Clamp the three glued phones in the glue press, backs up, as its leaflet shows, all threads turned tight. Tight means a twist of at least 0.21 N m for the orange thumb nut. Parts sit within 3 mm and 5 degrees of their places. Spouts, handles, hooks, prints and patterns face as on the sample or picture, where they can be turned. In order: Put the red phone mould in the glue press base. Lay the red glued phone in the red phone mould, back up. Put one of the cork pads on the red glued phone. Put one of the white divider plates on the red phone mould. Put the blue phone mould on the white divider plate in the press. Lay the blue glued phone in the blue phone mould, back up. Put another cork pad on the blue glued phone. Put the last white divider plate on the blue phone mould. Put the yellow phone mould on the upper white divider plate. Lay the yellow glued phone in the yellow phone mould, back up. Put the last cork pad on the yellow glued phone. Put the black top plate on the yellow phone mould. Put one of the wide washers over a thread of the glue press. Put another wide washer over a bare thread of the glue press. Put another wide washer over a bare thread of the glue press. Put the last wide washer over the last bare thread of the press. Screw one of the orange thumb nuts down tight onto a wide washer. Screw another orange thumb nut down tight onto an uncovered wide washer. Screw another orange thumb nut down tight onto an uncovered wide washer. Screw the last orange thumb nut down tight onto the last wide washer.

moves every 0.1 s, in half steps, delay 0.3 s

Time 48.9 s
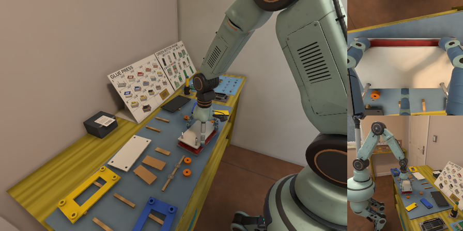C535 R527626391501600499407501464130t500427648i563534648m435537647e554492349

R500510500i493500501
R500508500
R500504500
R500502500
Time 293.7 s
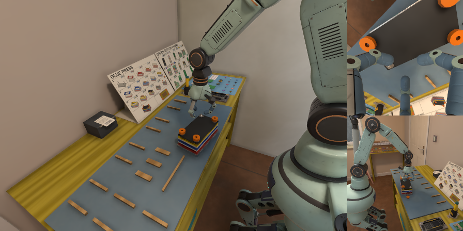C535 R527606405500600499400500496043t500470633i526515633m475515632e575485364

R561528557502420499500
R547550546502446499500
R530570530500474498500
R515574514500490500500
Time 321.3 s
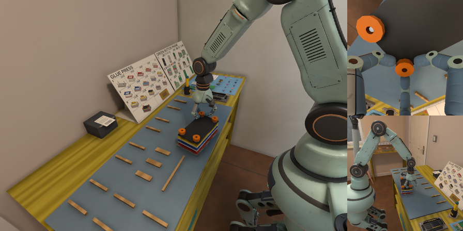C535 R529619416500600500401500511035t500474633i522512632m478513632e568491373

R500500500500392498500
R500500500500392498500
R500500500500390500500
R500500500502390500500
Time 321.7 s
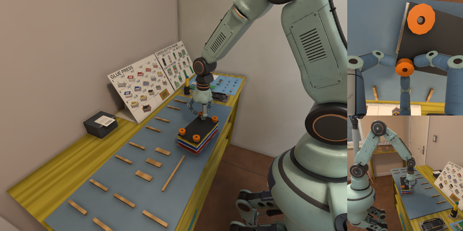C535 R529618416500600500424500434035t500474633i522512632m478513632e568491373

R500500500502392500500
R500500500500390500500
R500500500500400500500
R500500500500436500500
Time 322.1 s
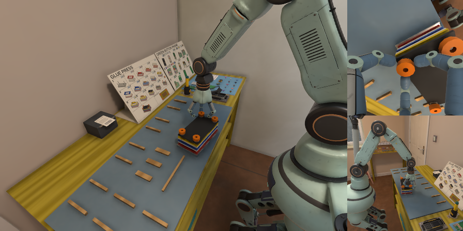C535 R529619416500600500507500400035t500474633i522512632m478513632e568491373

hold
hold
hold
R500500500502504500500t500506500i496498500m504498500
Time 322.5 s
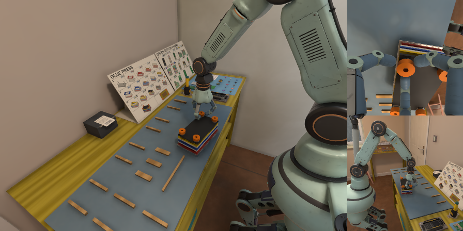C535 R529619415500600499553500415035t500474633i522512632m478513632e568491373

R500500500500508500500
R500500500500520500500i496498500m504498500
R500500500500534500500t500503500i499500500m504497500
R500500500500560500500t500498500m504497500
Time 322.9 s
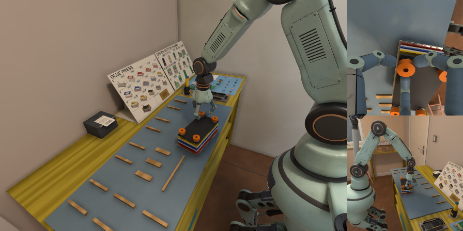C535 R529618415500600500550500414028t500479633i519511633m480512632e568491373

R500500500500586500500t500502498i494497497m505497497
R502502500500596500500t500510492i483491488m514492489
R502502500498598500500t500518487i475486479m522487480
R500500500498598501500t500519487i475486478m523486479
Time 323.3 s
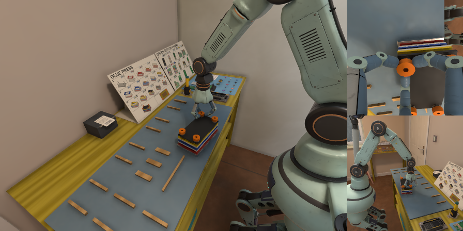C535 R529618416500600500518500402026t500479633i519511633m483510633e568491373

R500498500500598502500i476486479m523488480
R500498500500598500500t500517489
R500498500500598500500
R500498498500596500500
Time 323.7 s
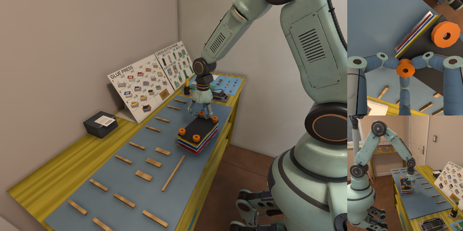C535 R529619416500600500447500415021t500481631i517509631m484508631e568491374

R500498498500598500500
R500498498498598501500
R499498498500596502500
R498498500500586500500
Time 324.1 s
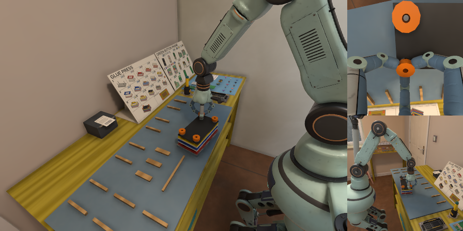C535 R529619416500600500404500472021t500481631i517509631m484508631e568491373

R498498500500574500500
R498498500500564502500
R498498500500554502500
R498498500500550500500
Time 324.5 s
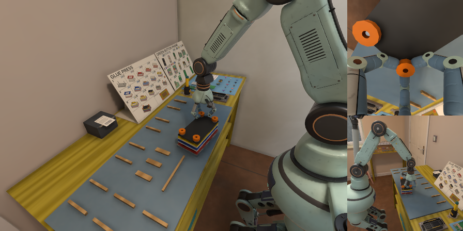C535 R529619416500600500410500545021t500481631i517509631m484508631e568491374

R496498499500548500500
R496498499500546500500
R498498500500546500500
R496498499500546500500
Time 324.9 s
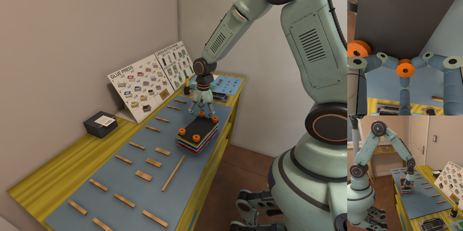C535 R529619416500600500431500572021t500481631i517509631m484508631e568491374

R496498499500546500500
R496498499502546500500
R496498501502544500500
R496498501500534500500
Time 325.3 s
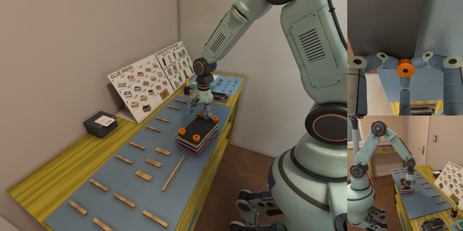C535 R529619416500600499460501591021t500481631i517509631m484509631e568491374

R496498501500522500500
R496498501500516500500
R496498501502516500500
R496498501502516500500
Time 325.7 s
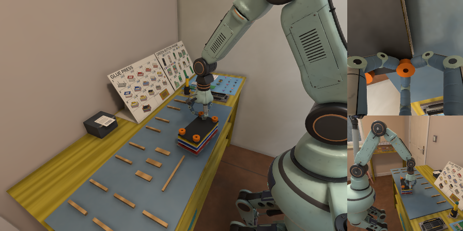C535 R529619415500600500487500599022t500481631i518508631m485510631e568491374

R496498501500516500500
R496498501500516500500m520485481
R496496501500516500500
R498496501500514500500
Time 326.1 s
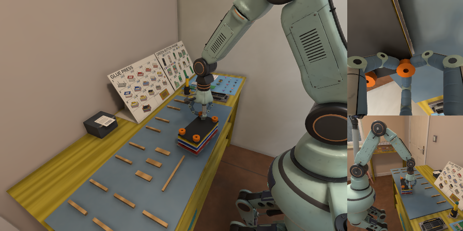C535 R529619415500600500498500600022t500481631i519507631m486511631e568491373

R498498501502514500500t500517488i474492480m520483481
R498498501502516500500
R498496501500518500500m519482481
R498496501500528500500
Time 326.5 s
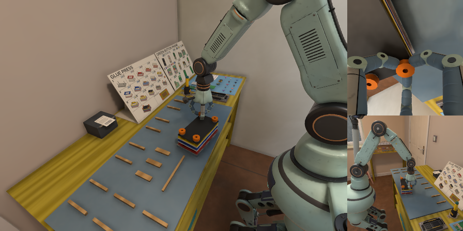C535 R529619415500600500510500599021t500481631i518504631m486512631e568491374

R498496501500538500500i473495481m518480481
R498496501500532500500
R498496501500522500500
R500500500500498500500i473497481m517478481
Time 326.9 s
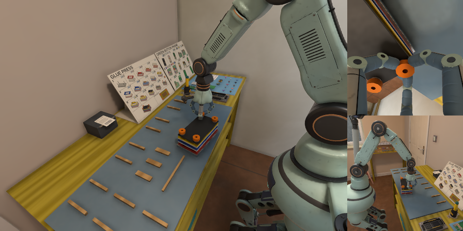C535 R529619415500600500531500595021t500482631i518503631m487513631e568492374

hold
hold
hold
Ri473498481m517478480
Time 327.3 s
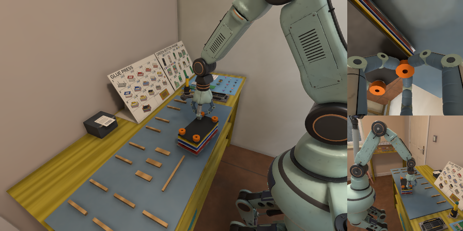C535 R529619415501600500535500594021t500482631i518504631m486512631e568492374

R500500500500502500500
R500500500500518500500
R500500500500536500500t500516489i473499481m516477480
R500500500500530500500
hold
Ri472500481m516476480
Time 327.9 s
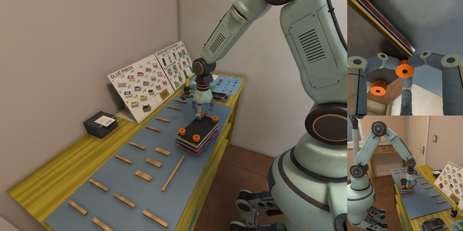C535 R529619416501600500546500589021t500482631i517504631m486512631e567492374

hold
Rt500513492i476499485m515479484
R502500499500498500500t500505497i491498495m507493495
R502500499500496500500t500499500i501500500m501500500
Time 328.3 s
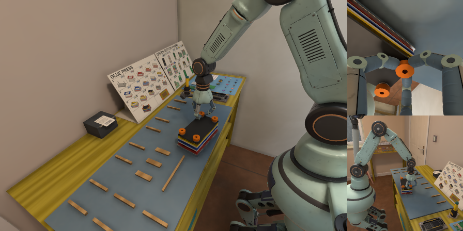C535 R529619416501600500550500587021t500482631i517505631m485512631e567492374

R500500500500494500500t500497500i502501500m498501500
R500500500500492500500t500496500i503502500m496501500
Rt500490500i507508500m490503500
Rt500491501i508509501m489502501
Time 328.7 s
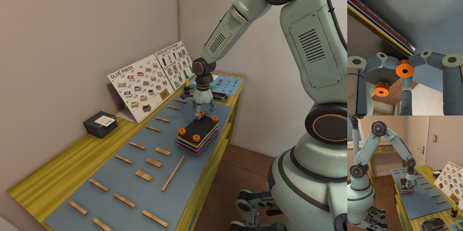C535 R529619415501600500547500588024t500480631i520504631m485514631e568492374

Rt500495501i505508501m493501501
Ri501504501
R500498500t500497503i505505506m494503506
R500484500t500493507i506505507m493504507
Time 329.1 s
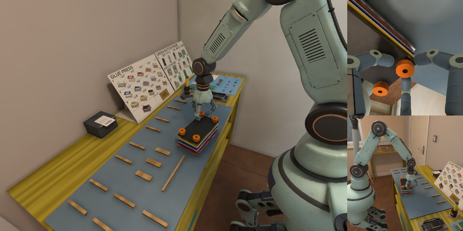C535 R529619415501600500544500590042t500471632i526512632m476516632e568492374

R500464500t500494506m494503506
R502440499t500496503
R507422496t500498501
R522414487
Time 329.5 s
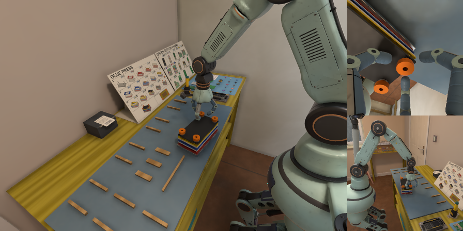C535 R529615415501600500544500590057t500465638i532518639m468519639e569490372

R540414479t500499500
R556428470t500500499
R564448464t500499500
R562464465t500499501
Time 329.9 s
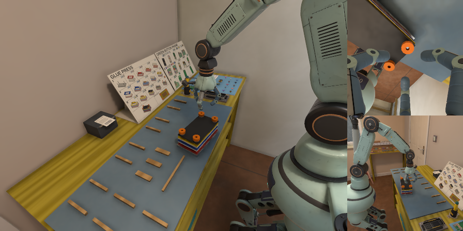C535 R532600413501600500544500590059t500463639i532519639m467519639e576485365

R554472472
R540480479
R530488485
R516494492
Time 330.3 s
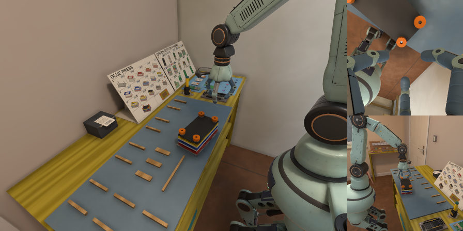C535 R545589406500600500545500590060t500462639i532519639m467519639e590478352

hold
hold
hold
hold
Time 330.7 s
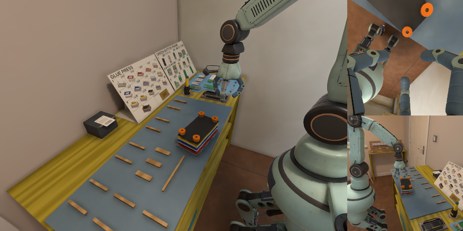C535 R551587403501600500545500590060t500462640i532519639m467519639e595477346

hold
hold
hold
hold
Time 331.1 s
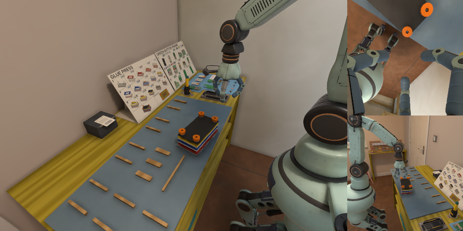C535 R551587403501600500545500590060t500462640i532519639m467519639e595477346

hold
hold
hold
hold
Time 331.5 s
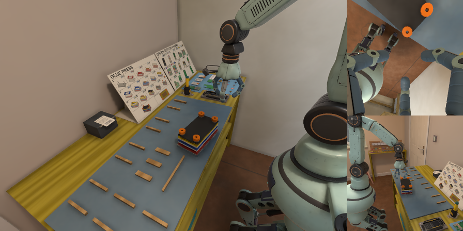C535 R551587403501600500545500590060t500462640i532519639m467519639e595477346

done
